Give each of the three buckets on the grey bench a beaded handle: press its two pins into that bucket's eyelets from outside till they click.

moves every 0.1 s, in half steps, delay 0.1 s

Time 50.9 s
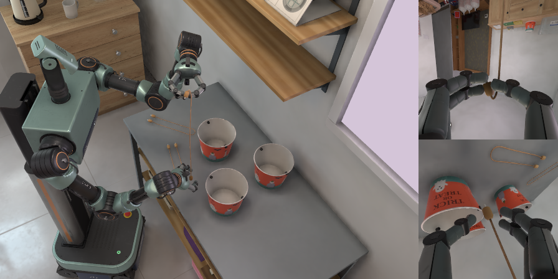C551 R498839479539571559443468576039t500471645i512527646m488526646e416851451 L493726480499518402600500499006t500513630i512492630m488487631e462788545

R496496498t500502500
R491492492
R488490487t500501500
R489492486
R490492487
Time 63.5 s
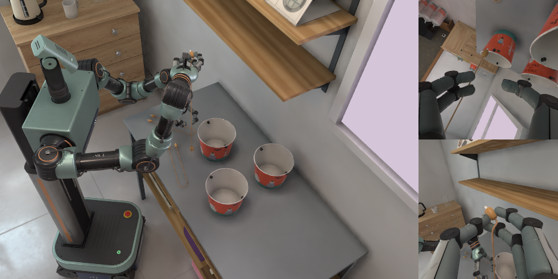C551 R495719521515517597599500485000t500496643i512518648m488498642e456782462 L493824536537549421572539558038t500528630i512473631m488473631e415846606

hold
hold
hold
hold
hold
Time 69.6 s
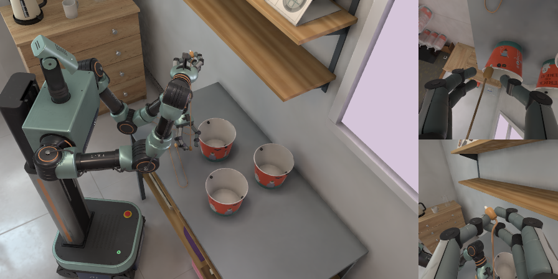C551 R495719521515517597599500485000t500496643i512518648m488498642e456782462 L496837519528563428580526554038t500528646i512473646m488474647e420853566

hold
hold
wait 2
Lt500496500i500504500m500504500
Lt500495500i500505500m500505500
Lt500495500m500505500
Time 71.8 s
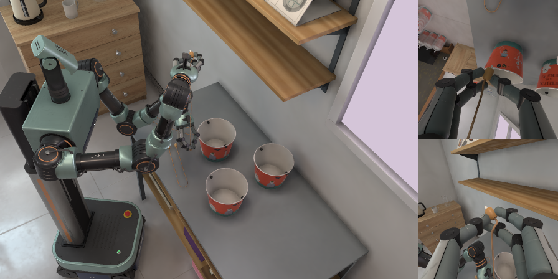C551 R495719521515517597599500485000t500496643i512518648m488498642e456782462 L496837518528564428580526554005t500511644i512486647m488493645e421853563

Li500508498
Li500507498
Lt500499499i500503498m500496501
Lt500510501i500494499m500486502
Lt500517501i500488499m500481502
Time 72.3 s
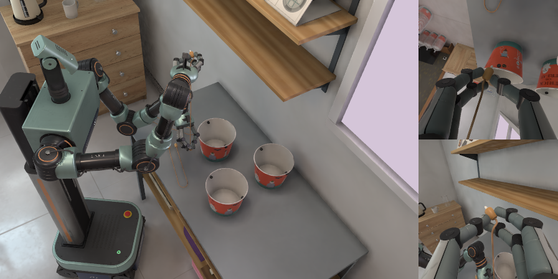C551 R495719521515517597599500485000t500496643i512518648m488498642e456782462 L496837518528564428580526554005t500511644i512485647m488493644e421853563

Lt500517501i500487500m500483501
Lt500510500i500491500
hold
Li500499500
hold
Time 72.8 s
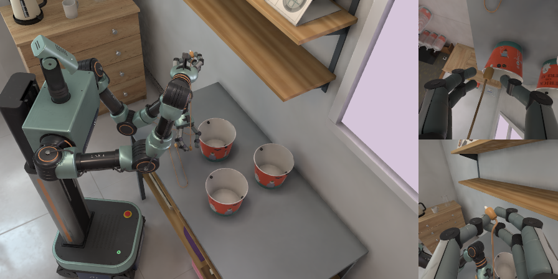C551 R495719521515517597599500485000t500496643i512518648m488498642e456782462 L496837518528564428580526554038t500528645i512473646m488473646e421853563

L495496506
L492494513
L490492517
L492492516
L494494509
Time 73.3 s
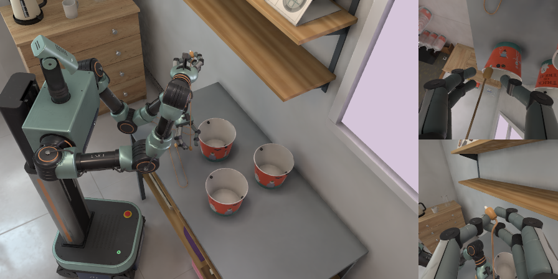C551 R495719521515517597599500485000t500496643i512518648m488498642e456782462 L495836520528564428580525554039t500528645i512473646m488473646e421853567

L497496502
hold
hold
hold
hold
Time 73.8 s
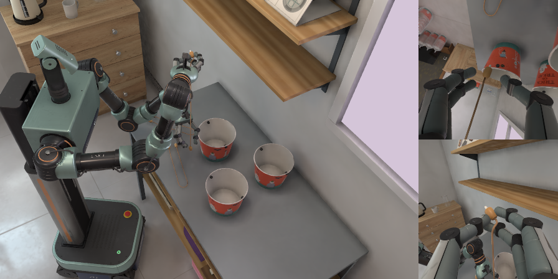C551 R495719521515517597599500485000t500496643i512518648m488498642e456782462 L495836522528564428580526554039t500528645i512473646m488473646e421853569

hold
hold
hold
hold
hold
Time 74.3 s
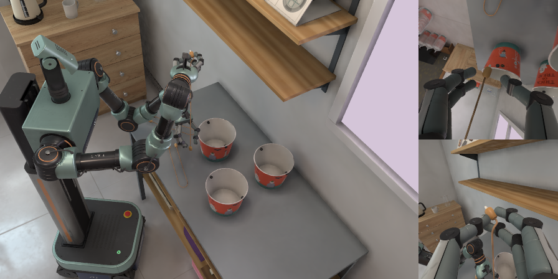C551 R495719521515517597599500485000t500496643i512518648m488498642e456782462 L495836522528564428580526554039t500528645i512473646m488473646e421853569

hold
L499500496
L501502492
L502504489
L502504486
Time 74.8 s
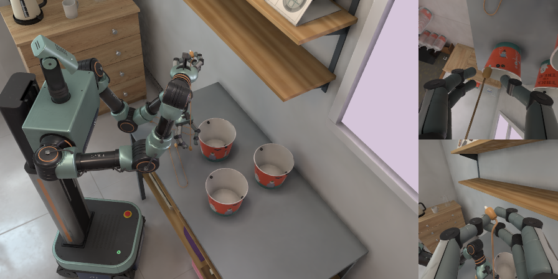C551 R495719521515517597599500485000t500496643i512518648m488498642e456782462 L495836521528564428580526554039t500528645i512473646m488473646e421853568

L502504486
L502502489
hold
hold
hold
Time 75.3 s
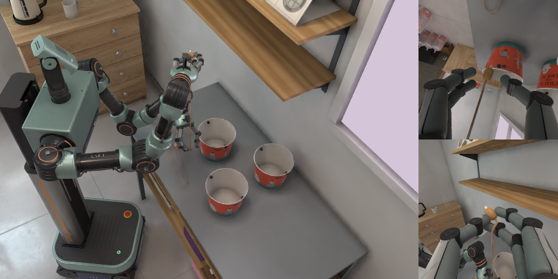C551 R495719521515517597599500485000t500496643i512518648m488498642e456782462 L496837518528564428580526554039t500528645i512473646m488473646e420853564

hold
Lt500496500i500504500m500504500
hold
Lt500496500i500504500m500504500
Lt500496500i500504500m500504500
Lt500496500i500504500m500504500
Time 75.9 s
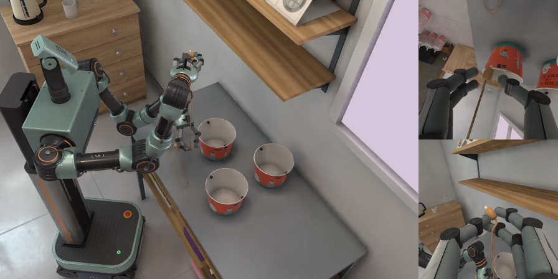C551 R495719521515517597599500485000t500496643i512518648m488498642e456782462 L496837518528564428580526554031t500524645i512476646m488476646e420853564

Lt500496500i500504500m500504500
Lt500496500i500504500m500504500
Lt500496500i500504500m500504500
Lt500496500i500504500m500504500
Lt500496500i500504500m500504500
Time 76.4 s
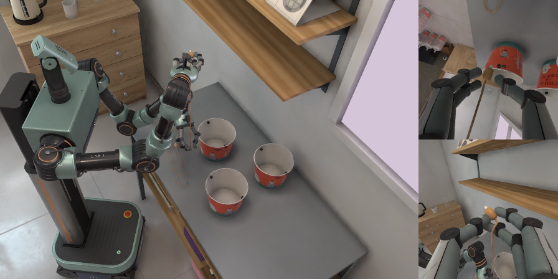C551 R495719521515517597599500485000t500496643i512518648m488498642e456782462 L496837518528564428580526554019t500518645i512482646m488482646e420853564

Lt500496500i500504500m500504500
Lt500496500i500504500m500504500
Lt500496500i500504500m500504500
Lt500499500i500499500m500499500
Lt500497499i500502499m500501499
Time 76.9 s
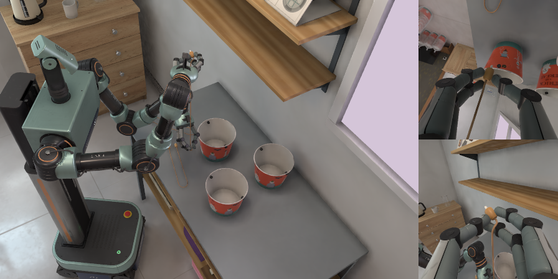C551 R495719521515517597599500485000t500496643i512518648m488498642e456782462 L496837518528564428580526554010t500513645i512486647m488488646e420853564

Lt500495497i500505497m500503498
Lt500493497i500507497m500505498
hold
Li500507498
hold
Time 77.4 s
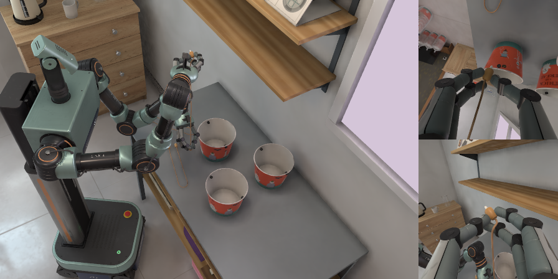C551 R495719521515517597599500485000t500496643i512518648m488498642e456782462 L496837518528564428580526554006t500511644i512486646m488491644e420853564

Lm500501500
Lt500494498
Lt500491496i500510497m500503499
Lt500481490i500518493m500511495
Lt500471482i500527487m500519490
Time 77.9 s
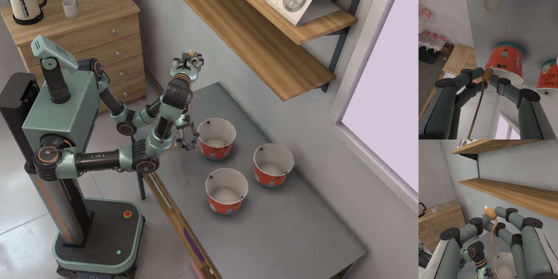C551 R495719521515517597599500485000t500496643i512518648m488498642e456782462 L496837518528564428580526554004t500510644i512485647m488493644e420853564

Lt500472482i500529486m500518491
Li500530485
Li500531485
hold
hold
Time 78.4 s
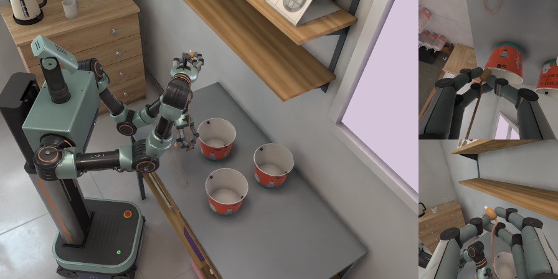C551 R495719521515517597599500485000t500496643i512518648m488498642e456782462 L496837518528564428580526554000t500506642i512484647m488501641e420853564

hold
hold
B501498502
B504493506
B508485513
B512477520
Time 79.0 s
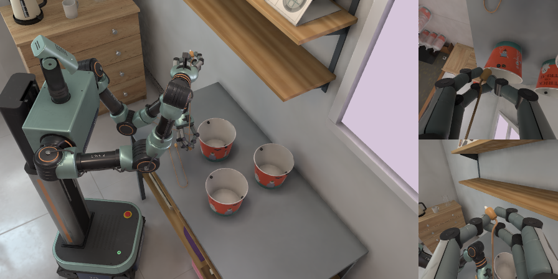C551 R495719522514517598599500486000t500496643i512518648m488498642e457782462 L496837519529564428580526555000t500506642i512484648m488501641e421853563

L501500492501498502500 B516470526
B519464532
L498498497500500500500 B523457538
R496498498 L497498500 B526452543
B529448546
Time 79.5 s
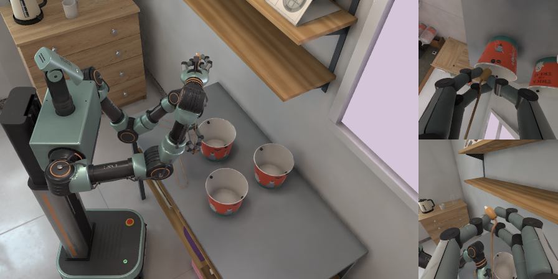C551 R502719517503517598600500497000t500496643i512518648m488498642e471782454 L503837514536564432573526563000t500506642i512484648m488501641e423853550

B531445549
B533441553
B533441553
B534439554
B533441553
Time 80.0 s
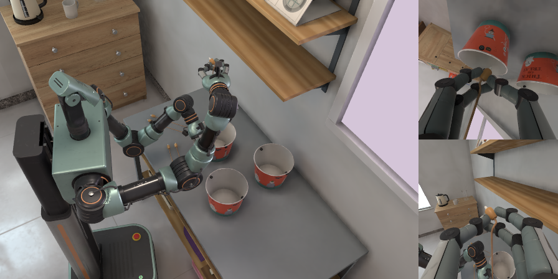C551 R514719512484517597599500516000t500496643i512518648m488498642e496782444 L517837510549564440559526576000t500506642i512484648m488501641e431853530

B534441553
B531445550
B529449546
B527451544
B523457538
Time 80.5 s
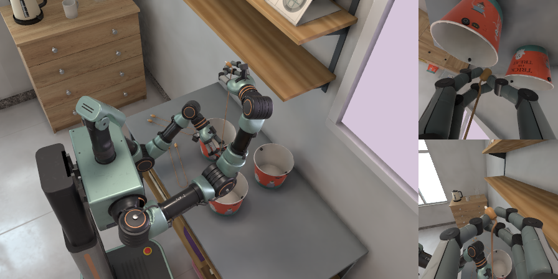C551 R529719509466517592594500535000t500496643i512518648m488498642e523782439 L531837507559564451543526586000t500506642i512484648m488501641e443853511

B520463533
B516470527
B512477521
B508485514
B504492507
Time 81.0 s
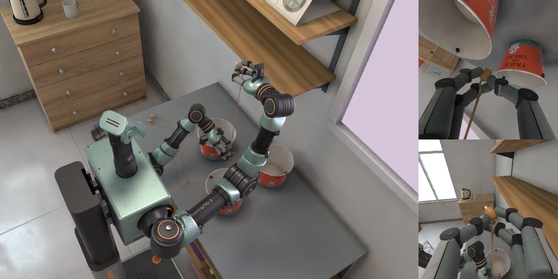C551 R537719509455517588589500546000t500496643i512518648m488498642e540782439 L540837507565564458533526591000t500506642i512484648m488501641e451853500

hold
hold
hold
hold
hold
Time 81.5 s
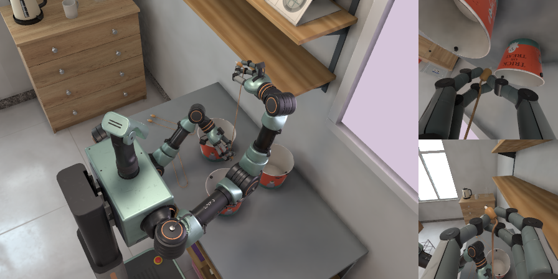C551 R537719509454517587588500547000t500496643i512518648m488498642e542782439 L540837508565564459532526591000t500506642i512484648m488501641e452853499

hold
hold
hold
R523532487501504502500 L492482516
R550568477502510503500 L487466532
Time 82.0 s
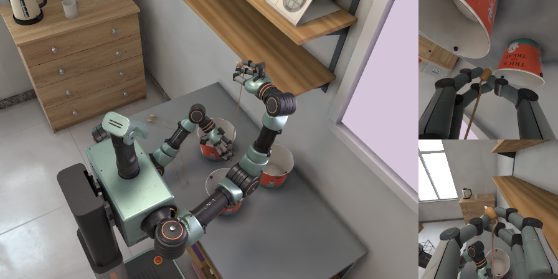C551 R537719509454517587588500547000t500496643i512518648m488498642e542782439 L540837508565564459532526591000t500506642i512484648m488501641e452853499

R564590472502512503500 L486456541499500498500
R565602466502512503500 L481450542497498500500
R555610461498514501500 L477446543494494502500
R544612459496514498500 L475446539491492504500
R539616455493514498500 L471444537484486509500
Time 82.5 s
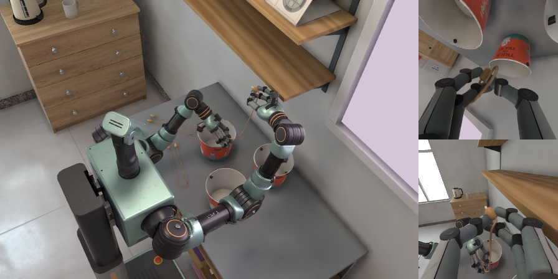C551 R554744502464515592593502536000t500496643i512518648m488498642e545806429 L536826519566563459530528591000t500506642i512484648m488501641e449847519

R535620451492514496500 L472444536476478515500
R531616449489514496500 L474448532467468520500
R531614444486514495500 L476450528458458527500
R529602443484512492500 L480456523450450533500
R528586444484510492500 L483464518442444536500
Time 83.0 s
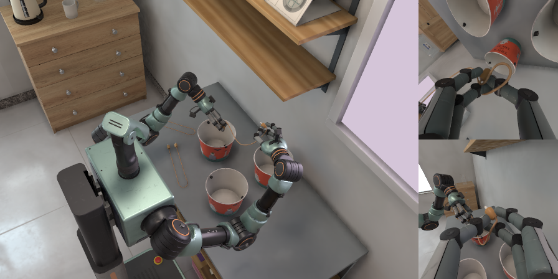C551 R564777489478524595597501522000t500496643i512518648m488498642e542830409 L529811529566564459500554584000t500506642i512484648m488501641e444836537

R526570448485508494500 L488472511441442537500
R525556451485506494500 L492478509439440539500
R526546455488506494500 L495484506439440539500
R527538457488506494500 L499490506439438539500
R526532458486506495500 L502494503439438539500
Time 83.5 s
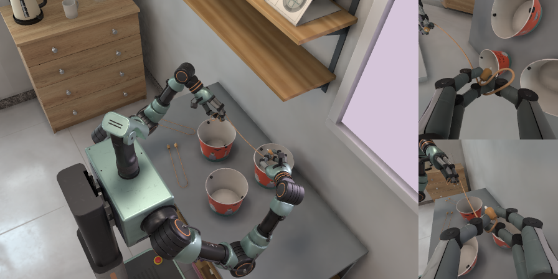C551 R572796475487538592599497515000t500496643i512518648m488498642e541836390 L526804532565564459442576528000t500505642i512484648m488501641e443831543

R526528458489506496500 L504496499441438537500
R525526461489504496500 L506500498441440537500
R525524463489504496500 L508506497439440536500
R524524469492504496500 L509512496441442535500
R521526474493504498500 L511518494447446533500
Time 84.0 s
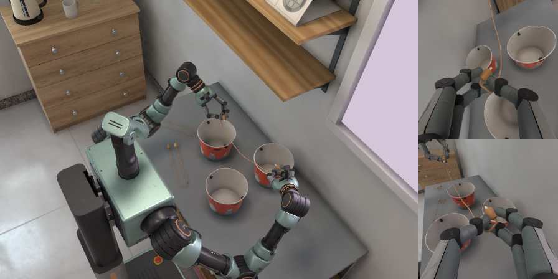C551 R580805464493548588599494511000t500496643i512518648m488498642e543835377 L528805533565565460425544451000t500505642i512483648m488501641e446831542

R516526481493504498500 L513524490458456527500
R512530486495504496500 L514530489463462523500
R507534492496504498500 L512534489469468519500
R503536498496502498500 L513536488475474514500
R501538504 L513540488480482510500
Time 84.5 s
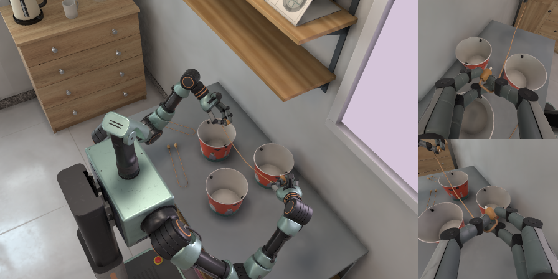C551 R584813459498553585599492507000t500496643i512518648m488498642e541836371 L532812531565565460448499414000t500505642i512483648m488501641e448836536

R500542507499502498500 L514542489486486508500
R499544508 L513544490490488507500
R497544510499502498500 L513546490494492505500
R498542511 L514544492494494502500
R501542514500502500500 L515544494496496501500
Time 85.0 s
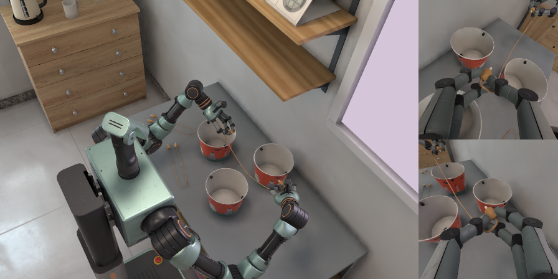C551 R585826461500554584599491506000t500496643i512518648m488498642e535841372 L537825528565565460461484409000t500505642i512483648m488501641e448843527

R506542515 L517542500498496501500
R512538516 L520538503
R518534517500502500500 L522536509
R523532520 L526532515
R531530524499502498500 L531530521500498500500
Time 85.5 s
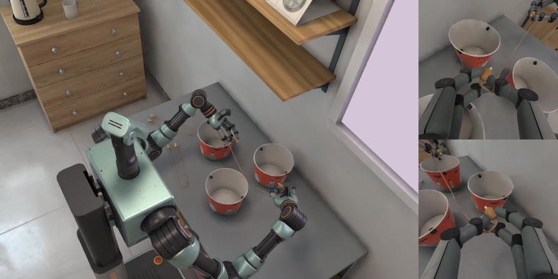C551 R588837466500554584600492505000t500496643i512518648m488498642e531845377 L542836528565565461463481409000t500505642i512483648m488501641e449847520

R538528527 L538528527
R543526533 L544524532
R548524537 L549524535
R546522541 L551522537
R544518542500500500500 L549520535
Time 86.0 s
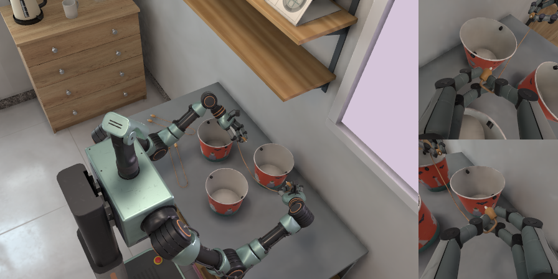C551 R599845474501554584600491504000t500496643i512518648m488498642e534843389 L554845536565565461464481409000t500505642i512483648m488501641e456843521

R536514538 L540516530503500500500
R529512531499498498500 L534512525
R519508526 L526508518
R513504518 L517506512500500500500
R504502509 L509502506
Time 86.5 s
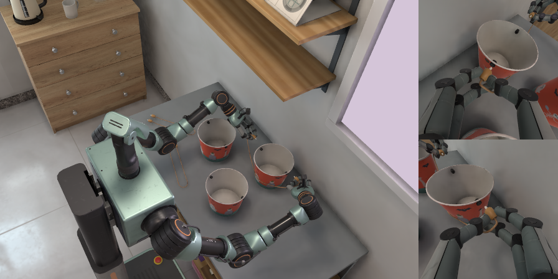C551 R609850484500554584599491506000t500496643i512518648m488498642e540836400 L566849544565565461463481409000t500505642i512483648m488501641e465835523

hold
hold
hold
hold
R499498498 L497498500
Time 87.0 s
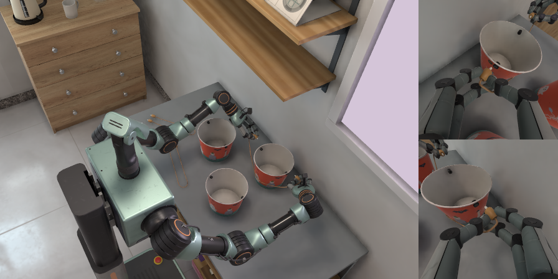C551 R610851486500555584599491506000t500496643i512518648m488498642e540835401 L567850545565565461463481409000t500505642i512483648m488501641e466834524

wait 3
R495506504500498500500 L498506494501498502500
R492516509 L498516491500496503500
R486526515498498501500 L501528484498494501500
R483534518498498501500 L504534479501494502500
R482528519500498500500 L507528480501496502500
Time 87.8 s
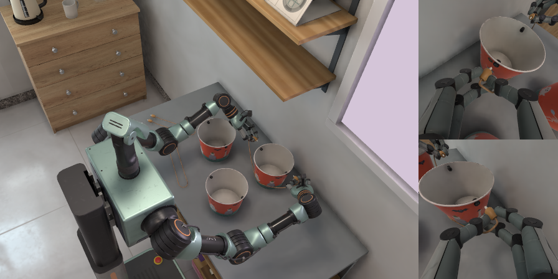C551 R609854488499555584599492507000t500496643i512518648m488498642e539835403 L567854543565566462466480408000t500505642i512483648m488501641e465836522

R484518515 L508518481
R488508511 L508508487
R490504507 L504500492
L501498494
R497498500
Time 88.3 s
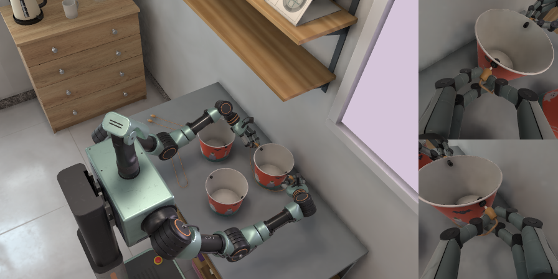C551 R606860492498555584599492508000t500496643i512518648m488498642e537837405 L569859539565567464468481407000t500505642i512483648m488501641e466838518

hold
hold
hold
hold
R498496501 L497496502
hold
